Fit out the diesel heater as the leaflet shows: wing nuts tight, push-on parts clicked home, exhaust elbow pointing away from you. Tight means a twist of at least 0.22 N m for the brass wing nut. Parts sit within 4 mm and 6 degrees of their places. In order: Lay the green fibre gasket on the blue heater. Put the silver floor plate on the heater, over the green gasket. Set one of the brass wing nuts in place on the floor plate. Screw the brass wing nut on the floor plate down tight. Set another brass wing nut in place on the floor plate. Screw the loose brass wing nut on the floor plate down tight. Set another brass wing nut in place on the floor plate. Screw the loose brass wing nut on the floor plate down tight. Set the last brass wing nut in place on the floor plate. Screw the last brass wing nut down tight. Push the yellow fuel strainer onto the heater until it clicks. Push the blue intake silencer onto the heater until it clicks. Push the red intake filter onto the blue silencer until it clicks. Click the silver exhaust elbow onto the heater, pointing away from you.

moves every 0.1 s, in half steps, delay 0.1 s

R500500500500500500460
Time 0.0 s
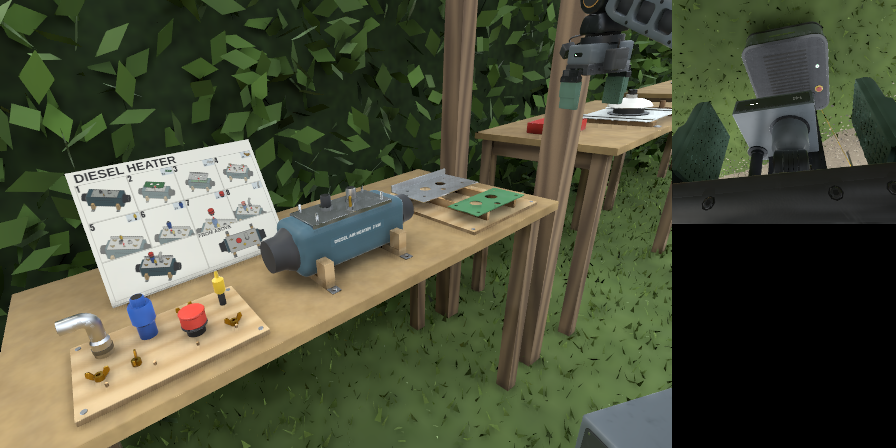C524 R625531447500600500597500524094e633520373

R498506504504506498460
R498516508510512496460
R495534518522524491500
R493550528534536489500
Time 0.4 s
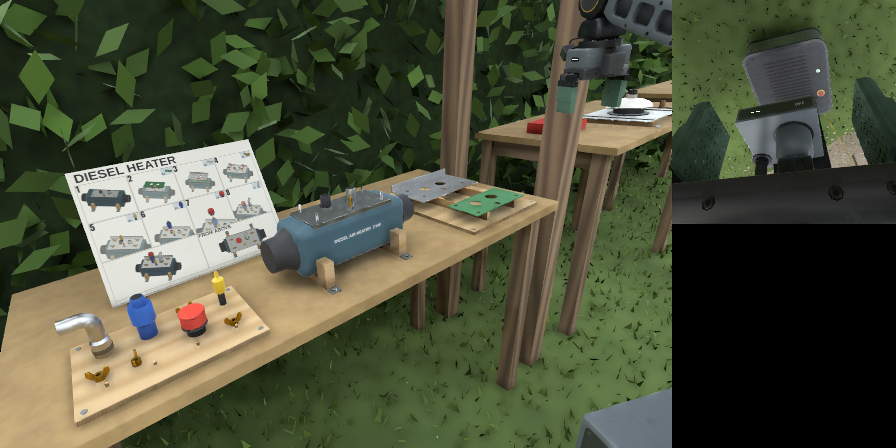C524 R624535449504600508599495514094e632518368

R489560534544542489500
R487564536550542492460
R487566538552538500460
R487566538554534508460
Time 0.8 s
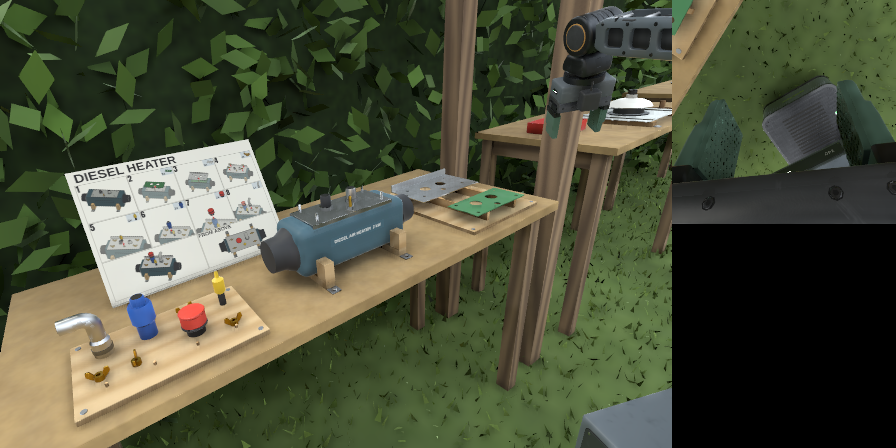C524 R622548457515592537598491482064e632514357

R485566538553528516460
R483564539551524522463
R481566539549518531500
R479566537545514539500
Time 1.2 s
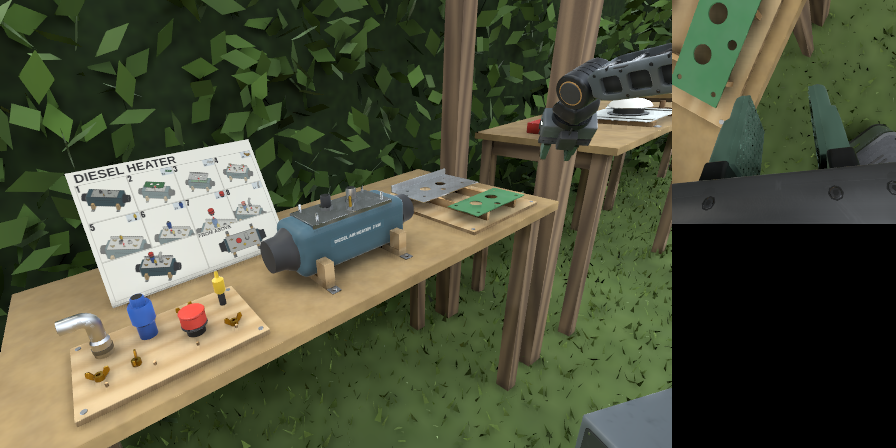C524 R619562465512575565592516465028e633512351

R479566533537508547500
R479566533532504553500
R483554527523500547500
R489536518515500534500
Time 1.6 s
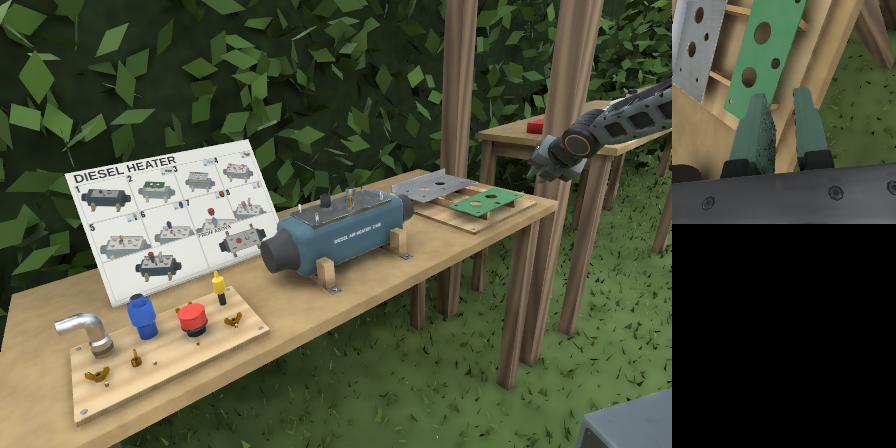C524 R614575472492558581579553469018e633513355

R494522514509500522500
R492520510507498518500
R490522508505498520500
R492520506505498520500
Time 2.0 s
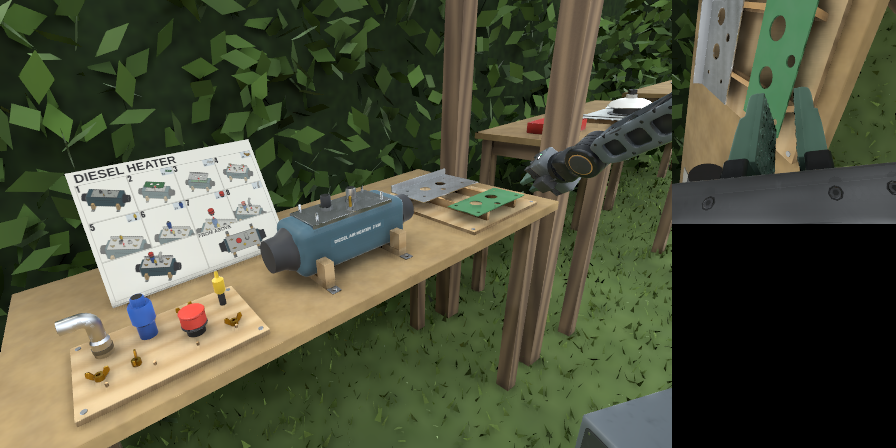C524 R613580474483552584570566473018e633514358

R494520510505496520500
R491534518505494536500
R483552525506492556500
R479562527504488568500
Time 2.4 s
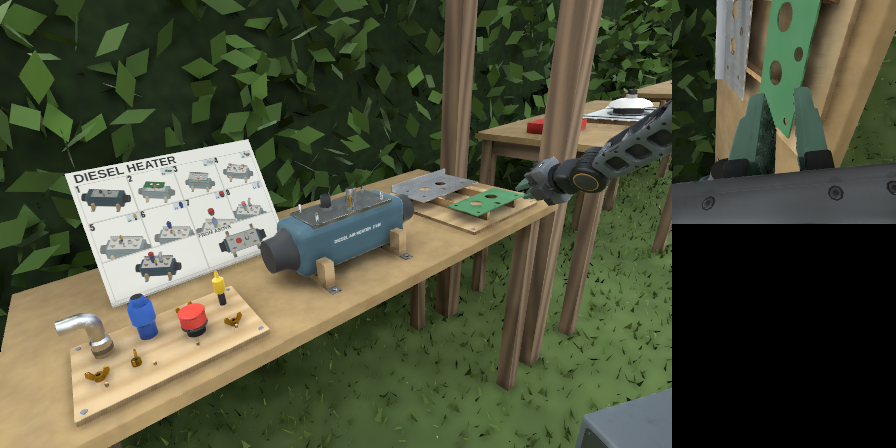C524 R610587478467542585551583478018e633517367

R479558525500484568500
R485542518498484556500
R490528512499488540500
R494514506501494520500
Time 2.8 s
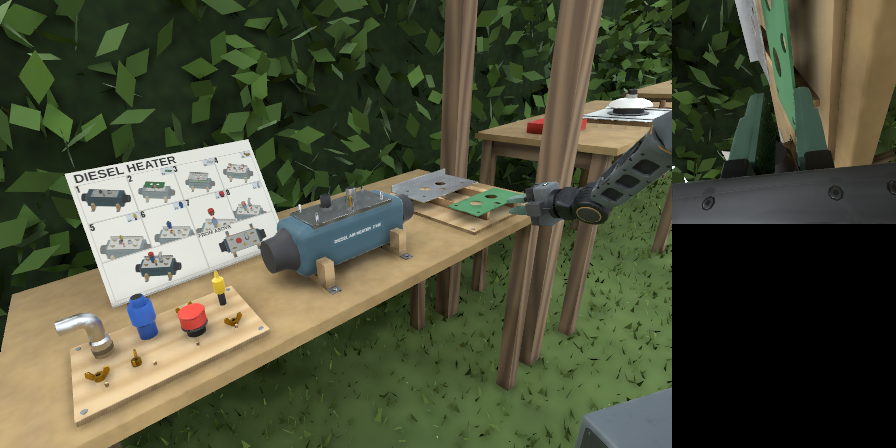C524 R607596482445524580516597481018e636526381

R498506502500498508500
hold
R500500500
hold
hold
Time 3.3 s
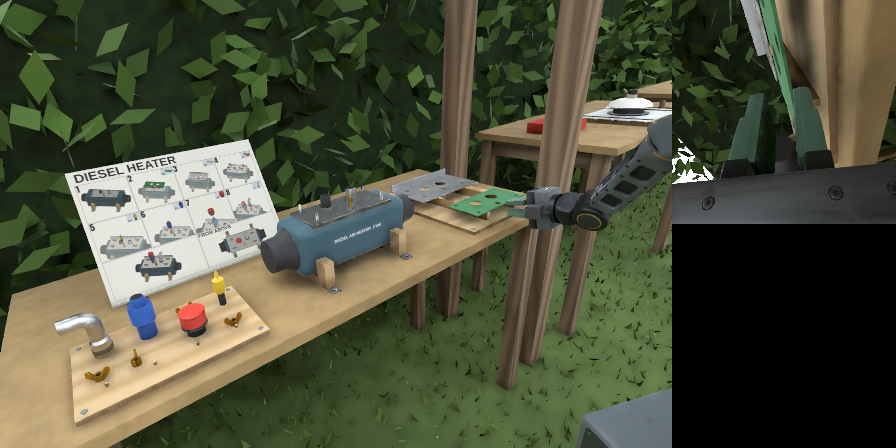C524 R606597482444522580513598482018e636527382

R496500506
R490502512
R483506521
R479508527
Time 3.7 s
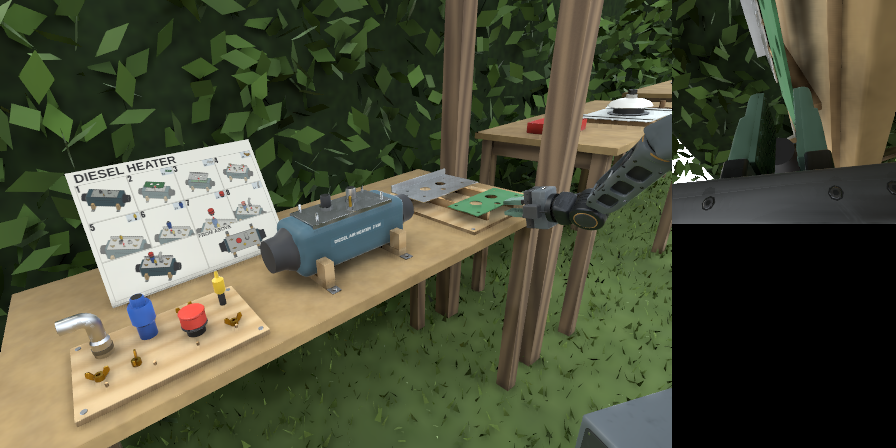C524 R604598485444522580513597482018e635528384

R477508531
R479508529500498498500
R481506525
R485504520500500500500
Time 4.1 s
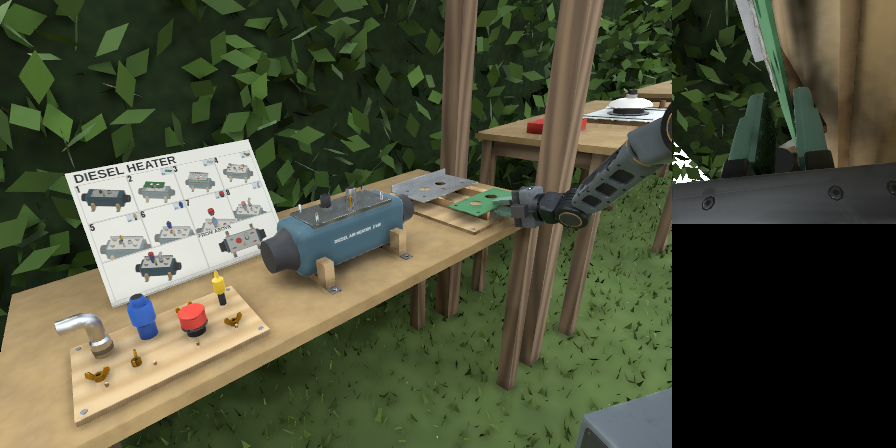C524 R600599491443523579514597482018e633532388

R488504514
R494502510
R498502504
hold
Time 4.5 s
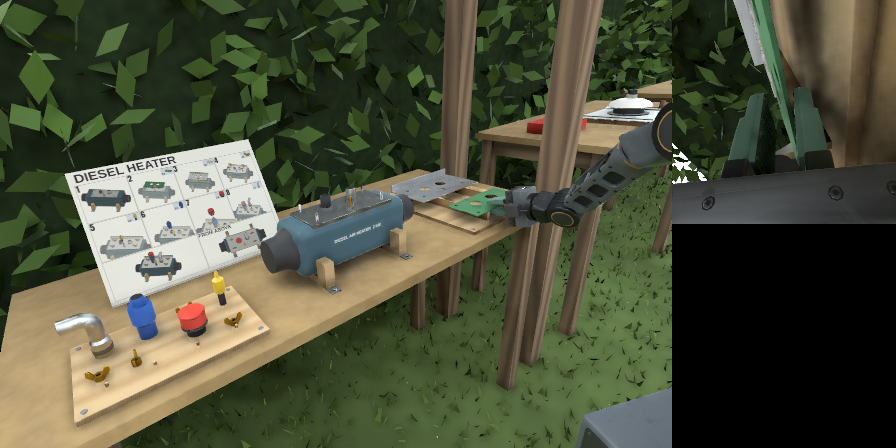C524 R598600493443523579513597482018e632534390

hold
R500500500500500500482
hold
hold
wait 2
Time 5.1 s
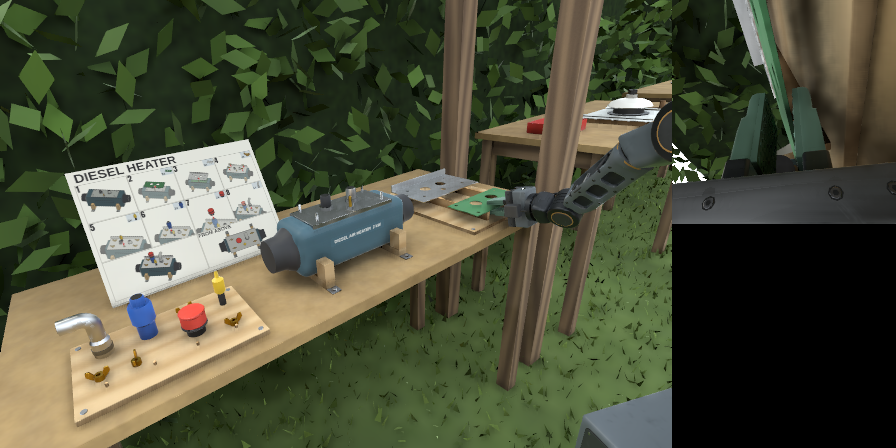C524 R598600493443523579513597482007e632534390

hold
hold
hold
hold
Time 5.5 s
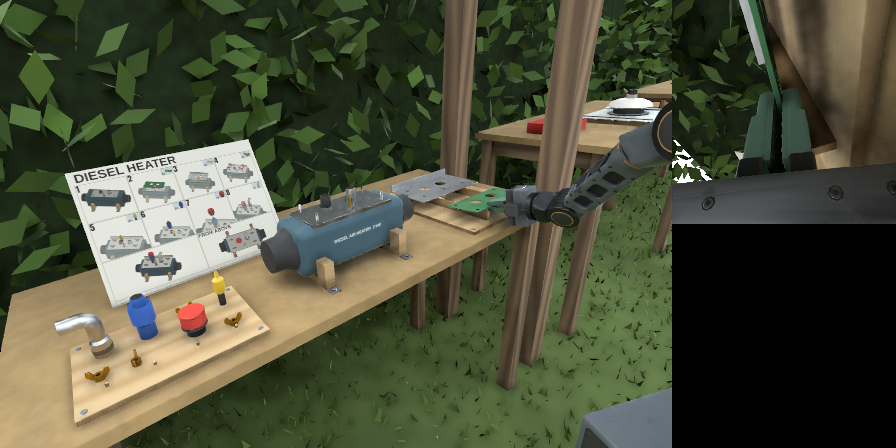C524 R598599493443520580512598484004e632534390

hold
R500500500
R500490500
R496470498
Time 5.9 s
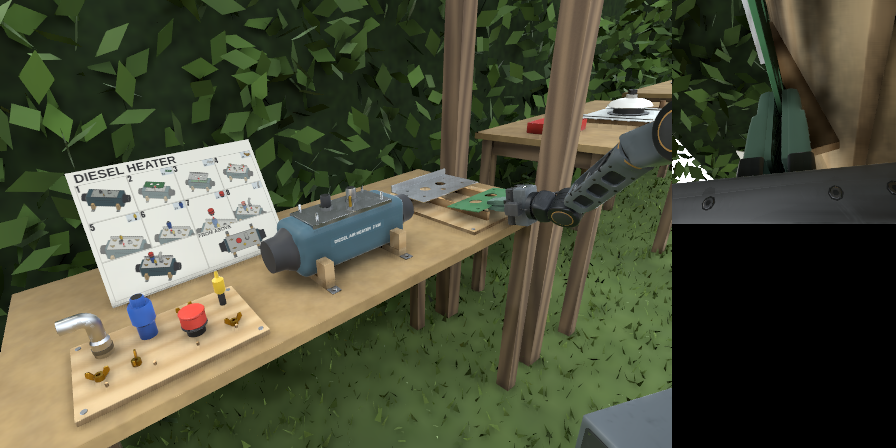C524 R598597493443520580512598484003e632533389

R492452494496500498500
R476428487
R457424479504500502500
R433430466506500502500
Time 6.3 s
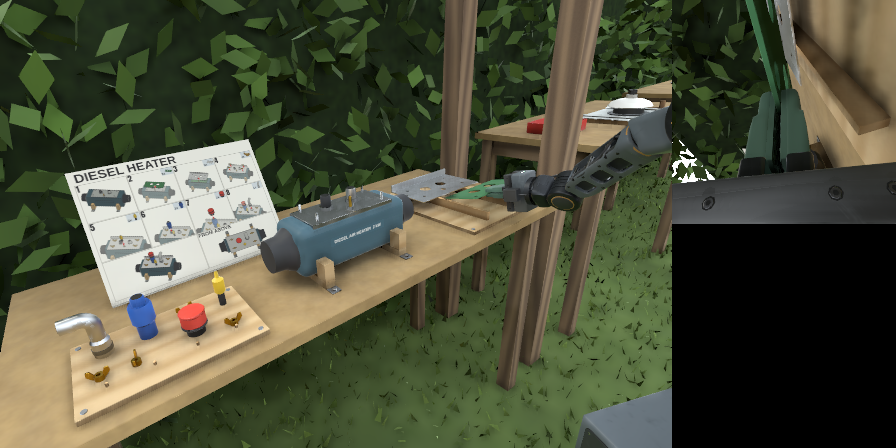C524 R593585491443521580512598483002e631527382

R417442457506500504500
R404450451504500504500
R398458449504500504500
R394462445506500504500
